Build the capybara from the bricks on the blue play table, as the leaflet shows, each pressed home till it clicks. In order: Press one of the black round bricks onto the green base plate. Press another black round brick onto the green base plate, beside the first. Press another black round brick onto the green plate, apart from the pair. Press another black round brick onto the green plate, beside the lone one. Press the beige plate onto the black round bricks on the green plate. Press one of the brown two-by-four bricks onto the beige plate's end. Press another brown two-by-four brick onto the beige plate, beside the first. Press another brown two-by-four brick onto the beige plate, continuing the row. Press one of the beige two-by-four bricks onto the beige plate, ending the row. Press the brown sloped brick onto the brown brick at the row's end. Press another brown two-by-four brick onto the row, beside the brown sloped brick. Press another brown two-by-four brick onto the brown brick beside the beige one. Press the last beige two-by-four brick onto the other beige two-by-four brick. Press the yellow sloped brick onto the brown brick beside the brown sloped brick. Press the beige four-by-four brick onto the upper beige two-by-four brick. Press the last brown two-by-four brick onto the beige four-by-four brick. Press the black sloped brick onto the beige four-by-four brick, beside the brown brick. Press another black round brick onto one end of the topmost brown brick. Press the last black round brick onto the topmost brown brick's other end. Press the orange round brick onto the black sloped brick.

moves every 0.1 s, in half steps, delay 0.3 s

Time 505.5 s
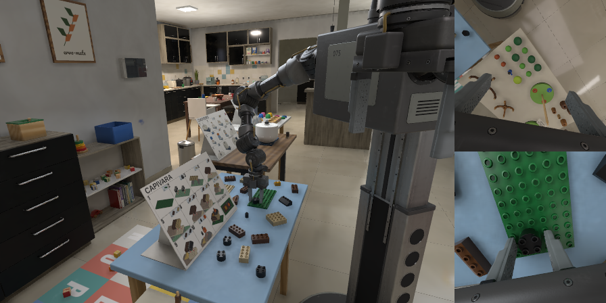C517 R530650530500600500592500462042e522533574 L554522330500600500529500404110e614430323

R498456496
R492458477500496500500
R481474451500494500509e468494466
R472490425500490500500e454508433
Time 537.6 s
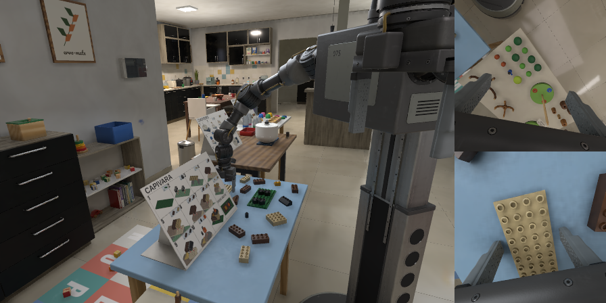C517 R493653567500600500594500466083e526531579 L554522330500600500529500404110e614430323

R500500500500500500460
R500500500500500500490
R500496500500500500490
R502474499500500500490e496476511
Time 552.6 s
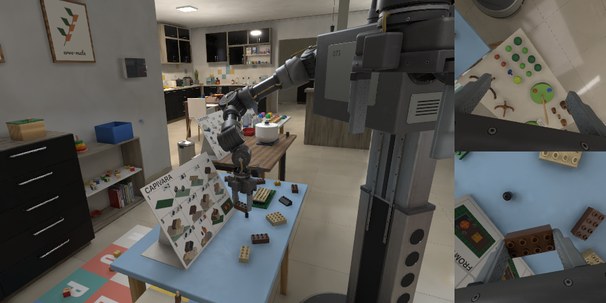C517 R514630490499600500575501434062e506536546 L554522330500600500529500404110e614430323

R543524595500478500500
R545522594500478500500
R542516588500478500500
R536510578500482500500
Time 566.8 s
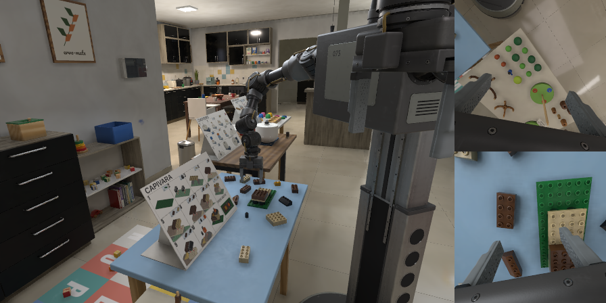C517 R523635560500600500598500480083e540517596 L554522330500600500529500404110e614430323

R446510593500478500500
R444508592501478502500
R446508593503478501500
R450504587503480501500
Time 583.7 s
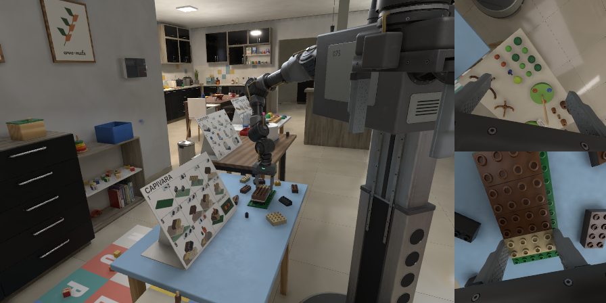C517 R542643551499600500407500538062e536523592 L554522330500600500529500404110e614430323

hold
hold
R502496499
R500474500
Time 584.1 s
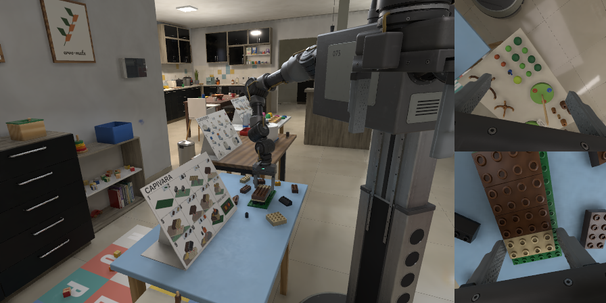C517 R542644551499600500407499538074e536523592 L554522330500600500529500404110e614430323

R497454499500504500500
R487458495498516501500
R474472490494530502509
R461486484488544507500
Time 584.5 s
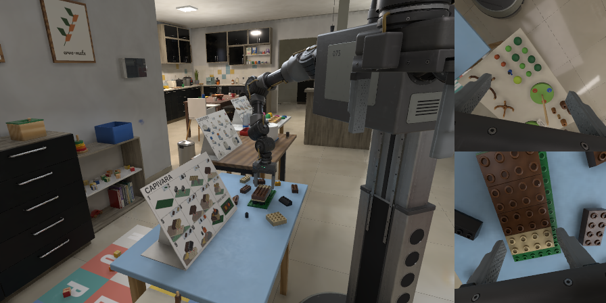C517 R542638551499600500408500539074e538520594 L554522330500600500529500404110e614430323

R452496479481554512500
R446500480482558514500
R444500481487562514500e497504497
R444500481491564510500e483510486
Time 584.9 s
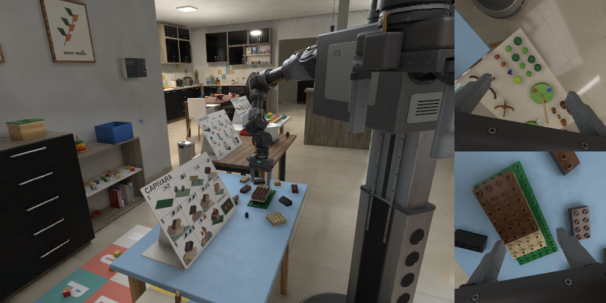C517 R536635549495600494420499560082e539517595 L554522330500600500529500404110e614430323

R443502479496566506500
R435504476499566503500
R432506475500566500500
R436508473500560500500
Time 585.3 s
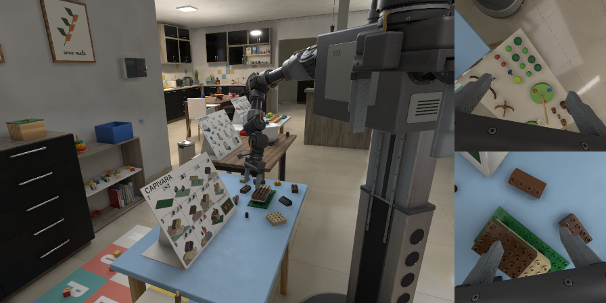C517 R524635545483598491455500589083e539518595 L554522330500600500529500404110e614430323

R441512475502554499500
R457518481502540499500
R473520488500526500500
R488514497
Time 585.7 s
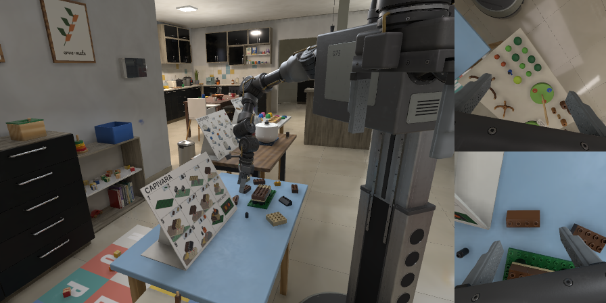C517 R510636539480598500500500600083e530523588 L554522330500600500529500404110e614430323

hold
hold
hold
R499520498
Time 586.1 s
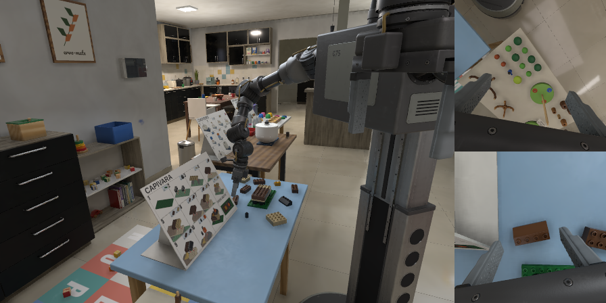C517 R505640537480598503516500599083e525527581 L554522330500600500529500404110e614430323

R499542498e491522478
R499548498e490526476
R497538499e497524482
R500528500
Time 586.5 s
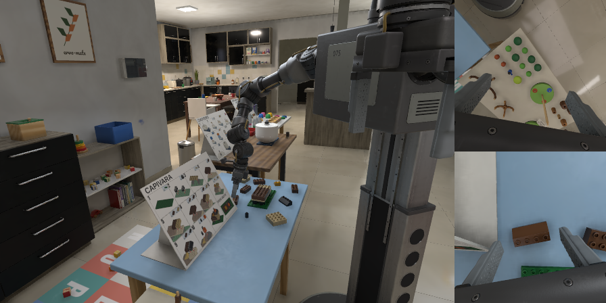C517 R505644537480598503516500599083e524529579 L554522330500600500529500404110e614430323

R501518502501502502460
R502510499500502500460
R502502499500500500460
R500498500500500500460
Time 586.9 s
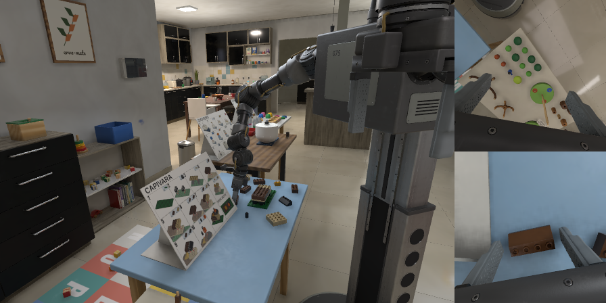C517 R505650537480598503516500599083e524532577 L554522330500600500529500404110e614430323

R501500502500500500460
R500500500500500500490
R500496500500500500490
R500476500500500500490
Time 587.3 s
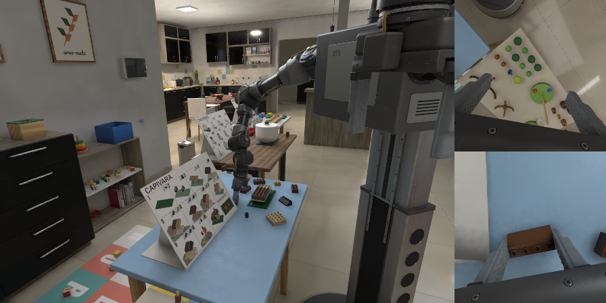C517 R505651537480598503516500599062e524533576 L554522330500600500529500404110e614430323

R503454501500498500500
R513438501500484500500
R529434501500468500500
R544434501500452500500
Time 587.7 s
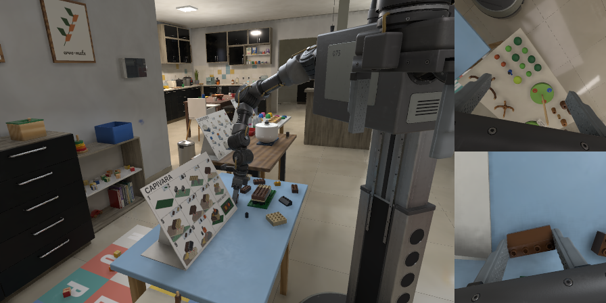C517 R505647537480598503516500599062e524532577 L554522330500600500529500404110e614430323

R553438501500442500500
R556446498500436500500
R554458494500434500500
R549478488500434500500
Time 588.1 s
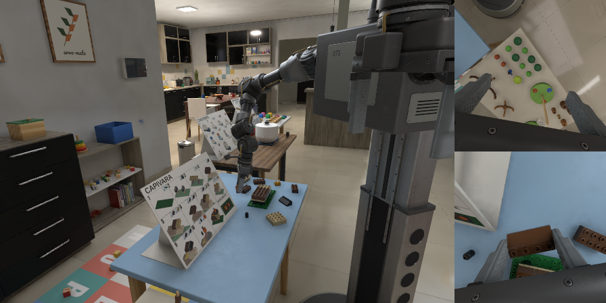C517 R513632537480598497484500599062e530521588 L554522330500600500529500404110e614430323

R544496481499436498500
R538512477499438498500e496506495
R533520475500442500500
R528516479500448500500
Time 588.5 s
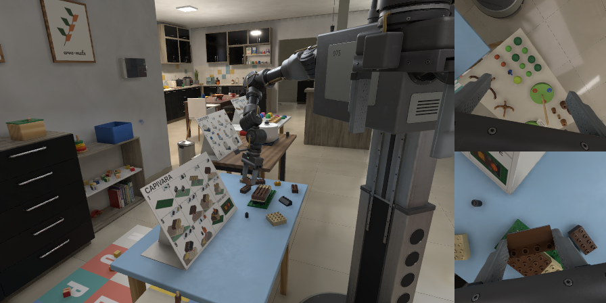C517 R524627534484598488440500580062e535517593 L554522330500600500529500404110e614430323

R527508486500458500500
R526504489500464500500
R524506490500468500500
R514518492500480500500
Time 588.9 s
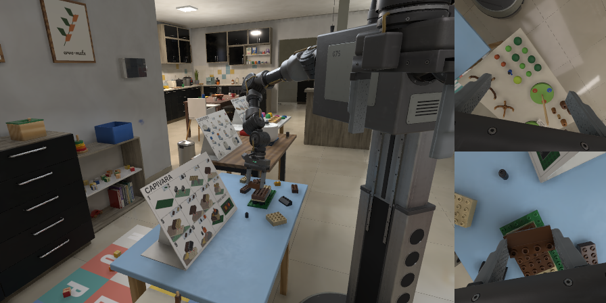C517 R530630530489598483415500552062e534519591 L554522330500600500529500404110e614430323

R503528497500492500500
R500522500
hold
hold
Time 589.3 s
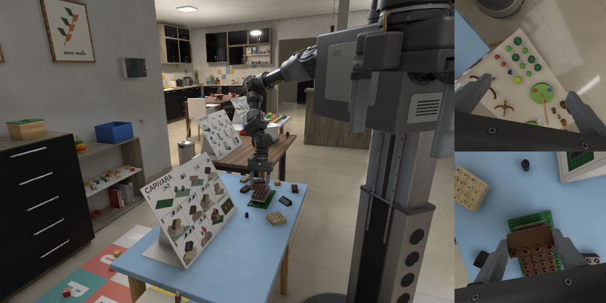C517 R533632528492598482408499538062e533521590 L554522330500600500529500404110e614430323

hold
R500508500
R500516500
R500516500
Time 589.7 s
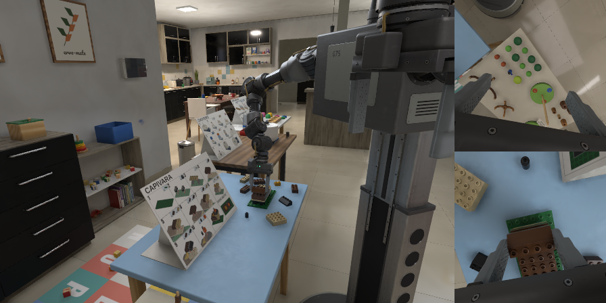C517 R533634529492598482407499538062e533523590 L554522330500600500529500404110e614430323

R498510501
R500510500
R500514500
R500518500
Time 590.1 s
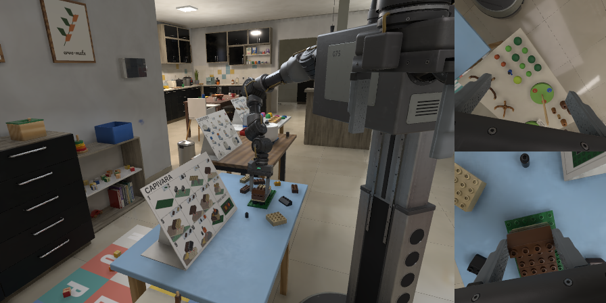C517 R533637529492598482407500538062e533525589 L554522330500600500529500404110e614430323

R500520500
R500524500
R500522500
hold
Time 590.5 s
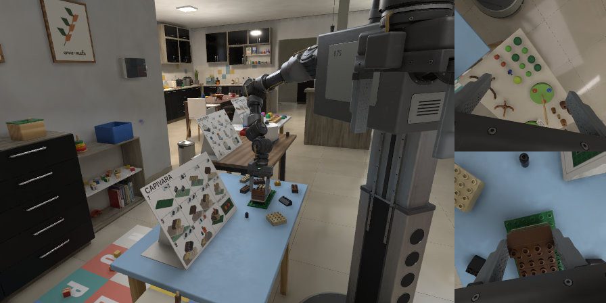C517 R533638529491598482407499538062e533525588 L555522330500600500529500404110e614430323

hold
R500512500
R500504500
R500502500
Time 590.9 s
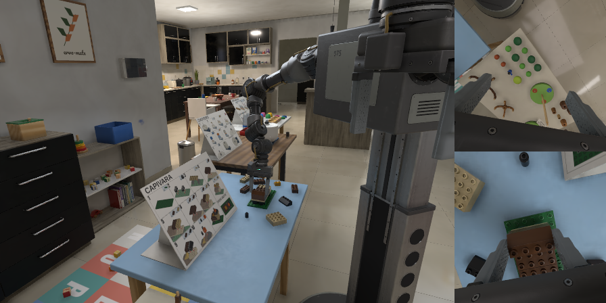C517 R533638529492598482407500538062e533525588 L555522330500600500529500404110e614431323

hold
hold
hold
hold
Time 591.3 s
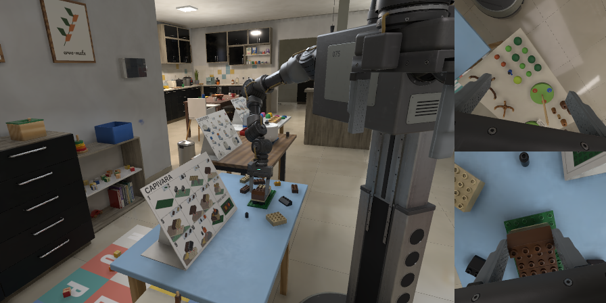C517 R533638529492598482407500538062e533525588 L554522330500600500529500404110e614431323

L500500500
L505500496
L509498490501500502500
L513496486
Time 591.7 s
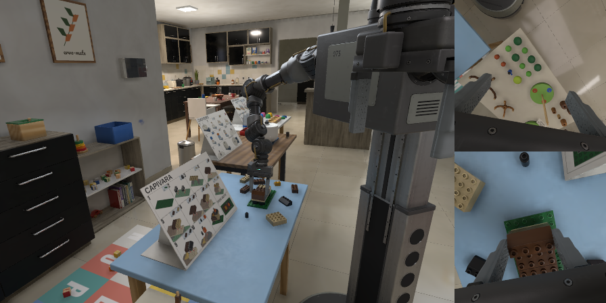C517 R533638529492598482407500538062e533525588 L554522330500600500529500404110e614430323

L518496481502498504500
L523498477502498506500e538506492
L528498475501500506500
L532498473502500506500
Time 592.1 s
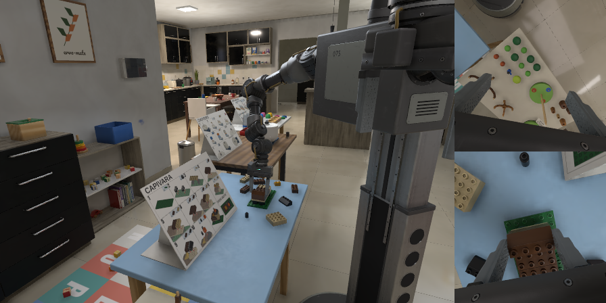C517 R533638529492598482407500538062e533525588 L557521327499600501529501404110e618432321

L534502472503500507500e553518486
L536506473505502507500e557522486
L539510474506502508500e561528485
L541514478506504508500e563536484
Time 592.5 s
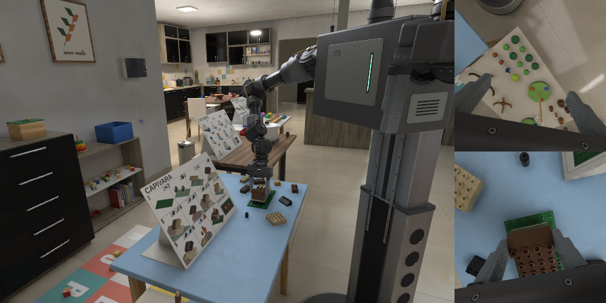C517 R533638529492598482407500538062e533525588 L563521321494600503529505405110e629434319

L540520483508506509500e565544483
L538528488508508509500
L534532494509510511500
L529538501511514510500
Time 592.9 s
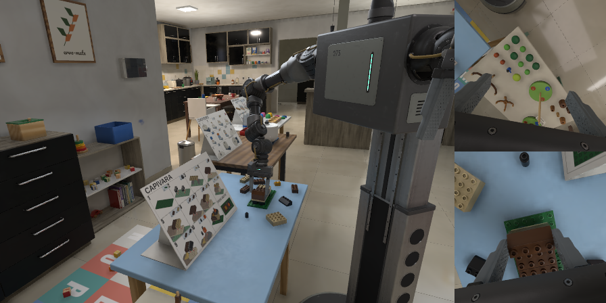C517 R533638529492598482407500538062e533525588 L572524316487599508526512404110e642442315

L521544508514516512500e543572477
L512546517512520512500e535582474
L503548527513524514500e525584476
L495550535513528514500e512582477
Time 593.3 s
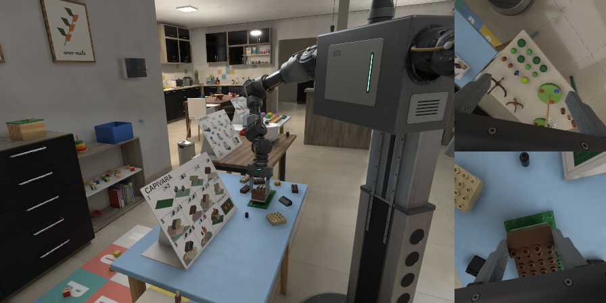C517 R533638529492598482407500538062e533525588 L578532316480596519515522404110e654456310

L488548542511532515500e499584477
L478544549509536516500e487584475
L471540554507540517500e474578476
L466538558507542517500e462576477
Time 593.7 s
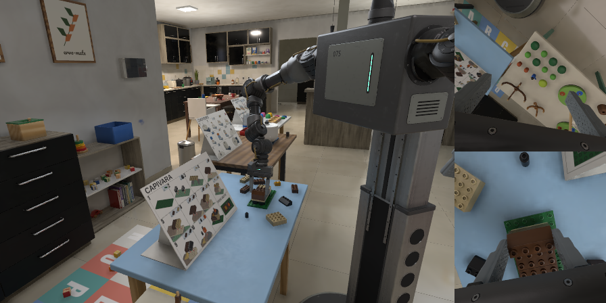C517 R533638529492598482407500538062e533525588 L577542323475591532493531405110e657474305

L463530562504544515500e451564478
L460524563501548517500
L461518560499550518500
L461512560496552517500e427538483
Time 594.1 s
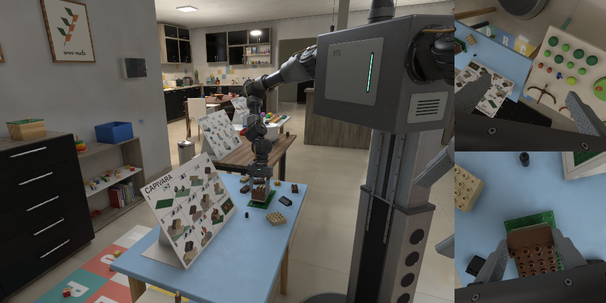C517 R533638529492598482407500538062e533525588 L571550335476586544460533414110e649490301

L464508557492552517500e423518488
L466502552489552516500e420500491
L470500546487550514500e421490495
L473496538484550513500e420482497
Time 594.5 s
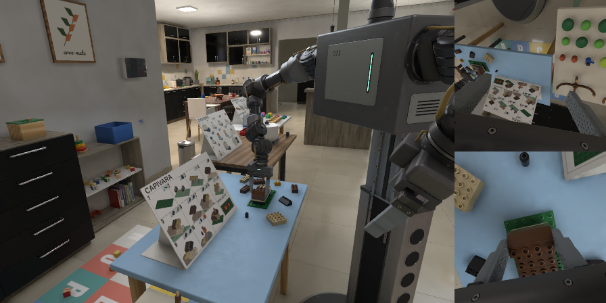C517 R533638529492598482407500538062e533525588 L563553348483585550427523435110e634497298

L476492530483548512500e424472500
L480492519481546511500e430468504
L481490512479544511500e435460511
L485488506478540509500e444452511
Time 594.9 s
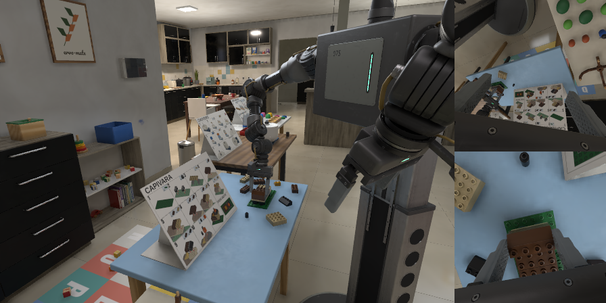C517 R533638529492598482407500538062e533525588 L557553356492589545407510465110e617493297

L487486501477538508500e449446513
L489486494478536505500e454446515
L491484489478532505500e463450516
L492482486477528503500e468448516
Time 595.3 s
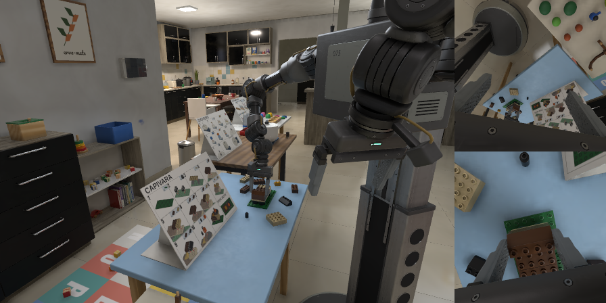C517 R533638529492598482407500538062e533525588 L554550358497595532400499494110e605484300

L495482483477526503500e471448519
L495482483479522502500e477452518
L495482483483518501500e485456515
L497484482485516500500e487460516
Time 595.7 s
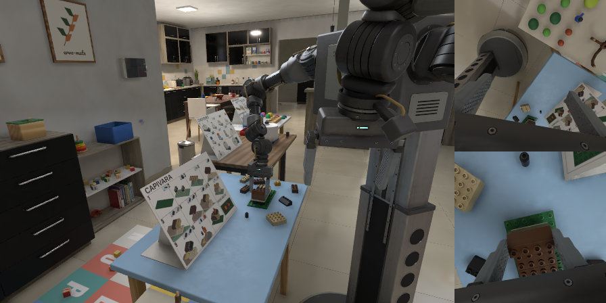C517 R533638529492598482407500538062e533525588 L552547355500599517401497516110e598473303

L497486484486514502500e491466515
L499488487487510501500e492472512
L500488489491508499500e494476511
L499492492494506501500
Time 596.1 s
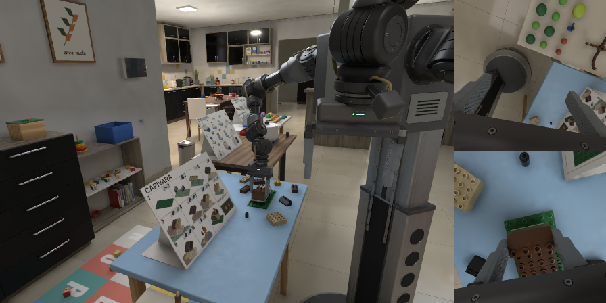C517 R533638529492598482407500538062e533525588 L551544351500600506404498528110e595466306

hold
hold
R500502500500500500512
hold
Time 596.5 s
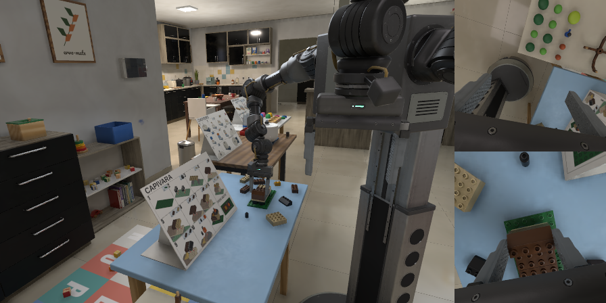C517 R533638529492598482407500538062e533525588 L551542349499600500406499533110e594461308

hold
hold
hold
R500484500
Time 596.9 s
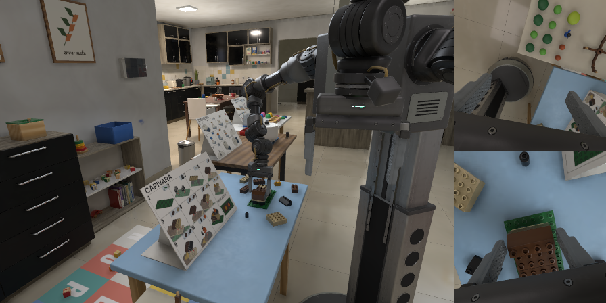C517 R533638529492598482407500538074e533525588 L551542349500600500406500533110e594461308

R500462500
R503446503502500499500
R511442510506500498500
R514452513511500495500e493472505
R513470510517500493500e472486486
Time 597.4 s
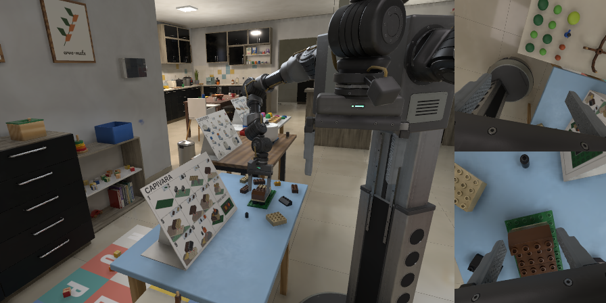C517 R533633529492598482407500538074e534521591 L551542349500600500406500533110e594461308

R508484509520500491500e456500464
R506490508522500491500
R504486509517500493500
R506480508509500496500
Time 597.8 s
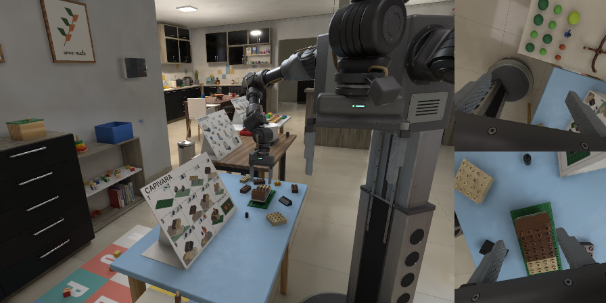C517 R536625531495599488407500538074e532517591 L551542349499600500406499533110e594461308

R508484508
hold
hold
R500500500
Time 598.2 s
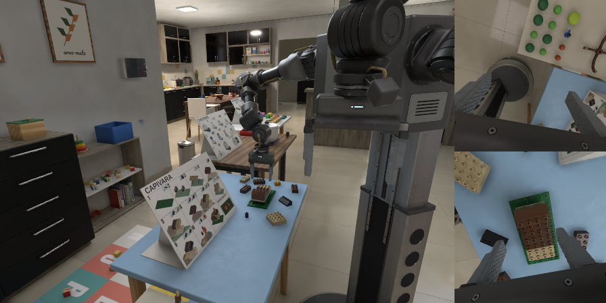C517 R537621533500600500407500538074e525517585 L551542349500600500406500533110e594461308

hold
B500500498
B500500492
B500500484
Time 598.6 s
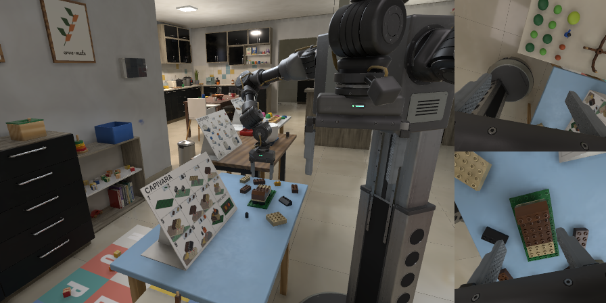C517 R537620533500600500407500538074e525517585 L551542349500600500406500533110e594461308

L501498502499500498500 B500500475
L499498503 B500500467
L496500502 B500500460
R501500502 B499500453
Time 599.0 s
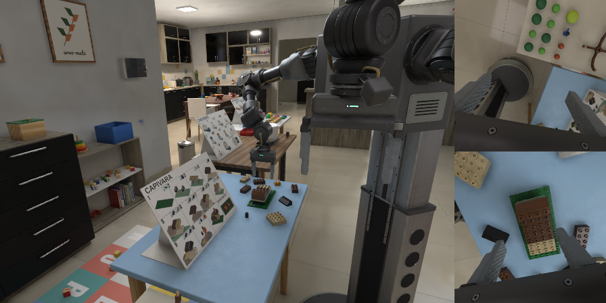C517 R540620536500600500409500541074e531517589 L548542351500600500407499536110e588461310

B499500447
B500500441
L501498502 B500500435
B499500429
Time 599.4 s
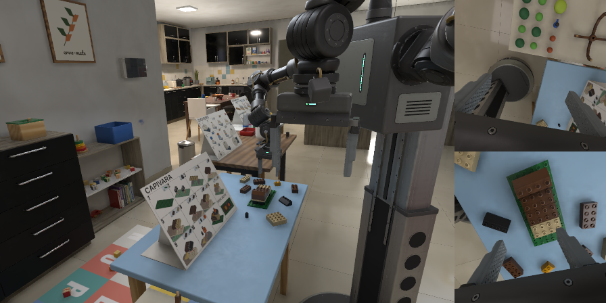C517 R550620546500600500414500552074e550517601 L534542362500600500412500547110e568461316

L499500503 B499500425
R503500501 B500500423
B500500419
L500500500 B499500416
